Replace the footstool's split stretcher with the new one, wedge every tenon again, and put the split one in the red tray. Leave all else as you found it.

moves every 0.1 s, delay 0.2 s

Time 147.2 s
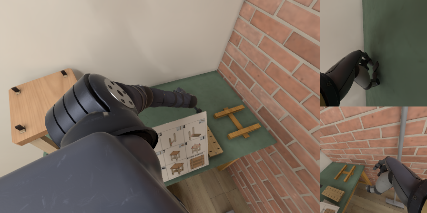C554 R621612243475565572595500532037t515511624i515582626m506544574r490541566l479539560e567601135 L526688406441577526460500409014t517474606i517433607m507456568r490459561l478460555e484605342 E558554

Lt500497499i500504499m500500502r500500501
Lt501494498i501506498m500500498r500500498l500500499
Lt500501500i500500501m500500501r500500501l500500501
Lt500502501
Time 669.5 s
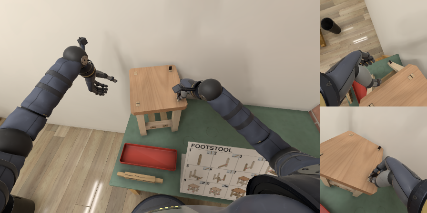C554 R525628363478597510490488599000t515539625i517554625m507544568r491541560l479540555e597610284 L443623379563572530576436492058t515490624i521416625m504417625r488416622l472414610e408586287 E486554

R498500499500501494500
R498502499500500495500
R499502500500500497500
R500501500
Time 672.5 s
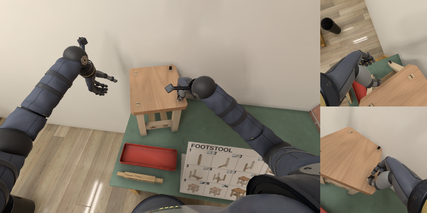C554 R524626363489599510490489599007t515531625i515562625m506543574r490540566l478539560e593610288 L443623379563572529576436492058t515490624i521416625m504417625r488416622l472414610e408586286 E486554

Rt500506500i500496500
Rt500500499i500496500
Ri501495500
Rt500499499i501495500
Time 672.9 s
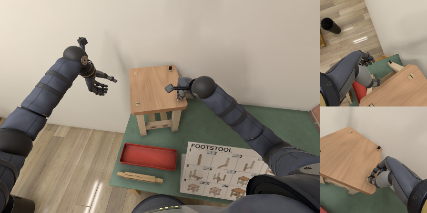C554 R524626363489599510490489599000t515536625i516558625m506543574r490540566l478539560e593610288 L443623379563572529576436492058t515490624i521416625m504417625r488416622l472414610e408586287 E486554

Rt501513496i502491496m500500499l500500499
Rt503527490i504480489m500500497r500501497l501500498
Rt504537482i506470481r500500497l501500497
Rm500500497l501501497
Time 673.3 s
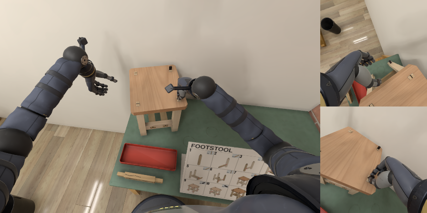C554 R524626363489599510490489599000t515536624i517554626m506543574r490540566l478539560e593610288 L443623379563572529576436492058t515490624i521416625m504417625r488416622l472414610e408586286 E486554

R500500500t505533483m500500497r500500497
R500502501i507469482m500500497l501501498
R500503501m500500497r500500497l500500498
R500504500
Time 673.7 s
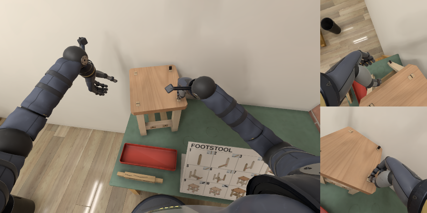C554 R524626363489599510490489599000t515540624i516554625m506544570r490540562l479540556e593610288 L443623379563572530576436492058t515490624i521416625m504417625r488416622l472414610e408586287 E486554

R500504500m500500497r500501497l500500498
R500505500
R500505501m500500497r500501498l501501498
R500506501
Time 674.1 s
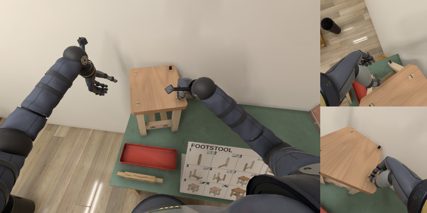C554 R524627363489599510490489599000t515540624i516554625m507544567r490540559l479540554e593610288 L443623379563572530576436492058t515490624i521416625m504417625r488416622l472414610e408586287 E486554

R500507500t505532484m500501497r500501498l500501498
hold
hold
R500501502500500500500r500502499l500501499
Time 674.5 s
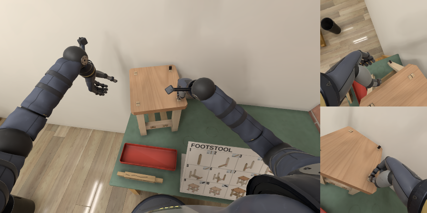C553 R524627363488599511490488599000t515540624i516554625m507544564r490541557l479541552e593610288 L443623379563572530576436492058t515490624i521416625m504417625r488416622l472414610e408586287 E486554

hold
hold
hold
hold
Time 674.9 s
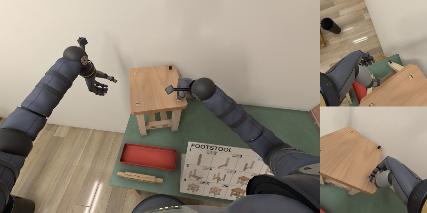C554 R524627363488599511490488599000t515540624i516554625m507545563r490543556l478542550e593610288 L443623379563572529576436492058t515490624i521416625m504417625r488416622l472414610e408586287 E486554

R500500500
hold
hold
hold
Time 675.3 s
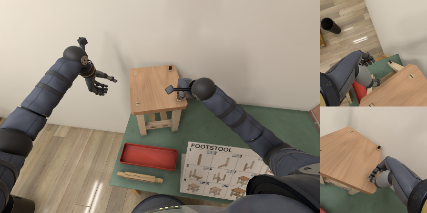C554 R524627363488599511490488599000t515540624i516554625m507545563r490543556l478542550e593610288 L443623379563572530576436492058t515490624i521416625m504417625r488416622l472414610e408586287 E486554

hold
R500500500
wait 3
Rt504525489i505475488
Rt501509497i501491497
Rt500499500i500501500
Rt500498500i500502500
Rt500497500i500503500
Rt500497500i499504500
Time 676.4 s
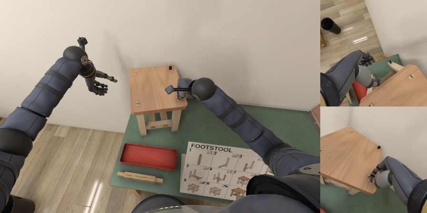C554 R524627363488599511490488599000t515539624i516555625m507545563r490543556l478542550e594610288 L443623379563572530576436492058t515490624i521416625m504417625r488416622l472414610e408586287 E486554

Rt500491500i499508500m500499505r500498504l500498504
Ri499506500m500499504l500499503
Rt500495500m500499508r500498507l501498506
Rr500499504l501499502
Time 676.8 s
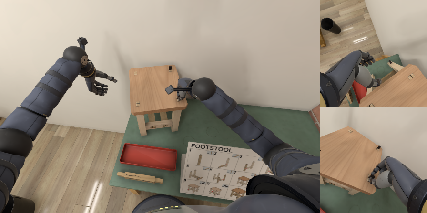C554 R524627363488599511490488599003t515534624i516560625m507544564r490543556l478541551e594610287 L443623379563572529576436492058t515490624i521416625m504417625r488416622l472414610e408586286 E486554

Ri500501500m500501504l501498503
Rm500500502r500500502l501499503
Rm499500502
Rr500500502l500500502
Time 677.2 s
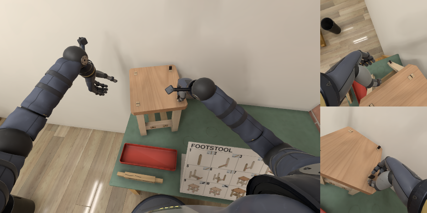C554 R524627363488599511490488599010t515529624i515564625m507544571r490541562l479539556e594610287 L443623379563572529576436492058t515490624i521416625m504417625r488416622l472414610e408586286 E486554

Rm500500502r500500502
R500498500l500501501
R500491500498500499500m500500501r500499501
R501483500
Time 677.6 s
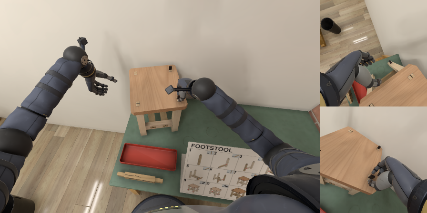C554 R524627363488599511490488599010t515529624i515565625m506543573r490541565l479539559e594610287 L443623379563572529576436492058t515490624i521416625m504417625r488416622l472414610e408586286 E486554

R507482498497499500500
R517487495495499500500
R531496491493499500500
R542505487491498501500
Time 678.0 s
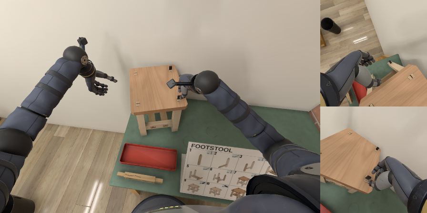C554 R527621362489599507489492599010t515529624i515565625m506543574r490540566l479539559e594608290 L443623379563572529576436492058t515490624i521416625m504417625r488416622l472414610e408586286 E486554

R548510485491498501500
R550512485492499501500
R550512485493500502500
R549512484495500502500
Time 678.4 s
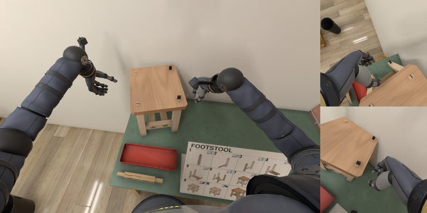C554 R544623356488599495487504599010t515529624i515565625m506543574r490540566l479539559e606603284 L443623379563572529576436492058t515490624i521416625m504417625r488416622l472414610e408586286 E486554

R549513484496500502500
R550513484497501502500
R550514484498501502500e518484461
R550515484498501502500e510491461
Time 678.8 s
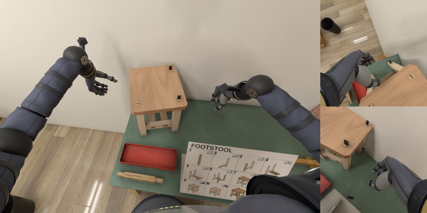C554 R565629349484598488487510599010t515529624i515565625m506543574r490540566l479539559e622593269 L443623379563572529576436492058t515490624i521416625m504417625r488416622l472414610e408586286 E486554

R549515483499502502500
R549515483500502502500
R549516482501502501500
R549516482501503501500
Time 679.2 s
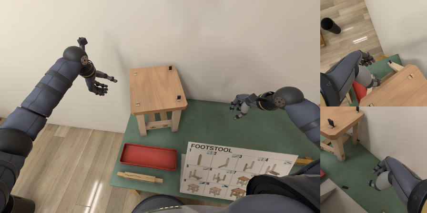C554 R586635342481597487489511599010t515529624i515565625m506543574r490540566l479539559e627588252 L443623379563572529576436492058t515490624i521416625m504417625r488416622l472414610e408586286 E486554

R548517481501503502500
R547517481502502502500
R547518480503502501500
R546519479503503501500
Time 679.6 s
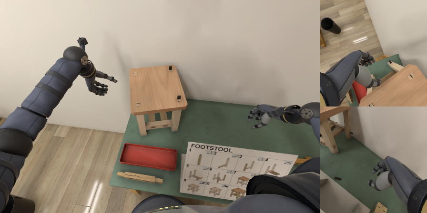C554 R607642335477597489492509599010t515529624i515565625m506543574r490540566l479539559e625589238 L443623379563572529576436492058t515490624i521416625m504417625r488416622l472414610e408586286 E486554

R545520477503503501500
R543520476503503501500
R541522473502502500500
R538523471502502499500
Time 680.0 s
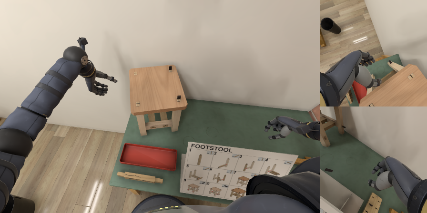C554 R627650326475597495496504600010t515529624i515565625m506543574r490540566l479539559e622591229 L443623379563572529576436492058t515490624i521416625m504417625r488416622l472414610e408586286 E486554

R534525467503502499500
R529527464503503499500
R522528460503503498500
R514529458503503498500
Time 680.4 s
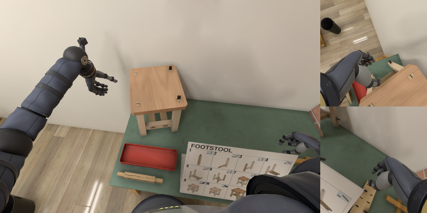C554 R642660312475597500500500600010t515529624i515565625m506543574r490540566l479539559e617595224 L443623379563572529576436492058t515490624i521416625m504417625r488416622l472414610e408586286 E486554

R506529456503504499500
R500529455503505499500
R495528455503505499500
R491525457503506500500
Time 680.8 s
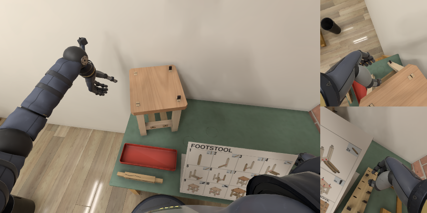C554 R648672295477597506505495600010t515529624i515565625m506543574r490540566l479539559e609600217 L443623379563572529576436492058t515490624i521416625m504417625r488416622l472414610e408586286 E486554

R490521463502505501500
R490518469502504500500
R491514476502504500500
R493511481502503501500
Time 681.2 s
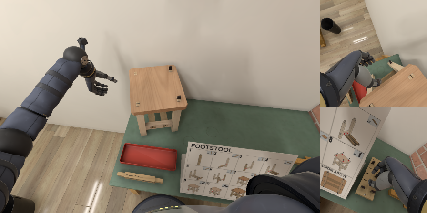C554 R644682278477597512513491599010t515529624i515565625m506543574r490540566l479539559e598604209 L443623379563572530576436492058t515490624i521416625m504417625r488416622l472414610e408586287 E486554

R496506489
hold
hold
hold
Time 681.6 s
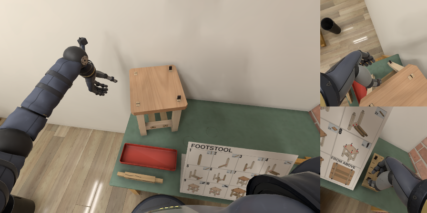C554 R642686271477596515516489598010t515529624i515565625m506543574r490540566l479539559e592606207 L443623379563572529576436492058t515490624i521416625m504417625r488416622l472414610e408586287 E486554

R500507501502501500500
R499513502504501499500
R499515502504500499500
R500513501503500500500
R501512501
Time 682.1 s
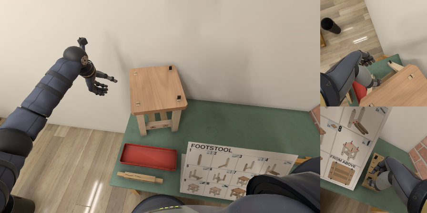C554 R641689272478596518517486598010t515529624i515565625m506543574r490540566l479539559e591608209 L443623379563572530576436492058t515490624i521416625m504417625r488416622l472414610e408586287 E486554

R500510501
R500505501
hold
hold
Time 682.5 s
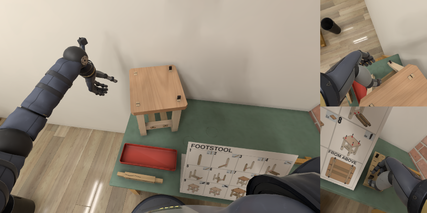C554 R641694272478595520517483597010t515529624i515565625m506543574r490540566l479539559e591611213 L443623379563572529576436492058t515490624i521416625m504417625r488416622l472414610e408586286 E486554

Rt500504500i500496500
hold
Rt500504500i500495500
Rt500504500i500495500
Rt500504500i500495500
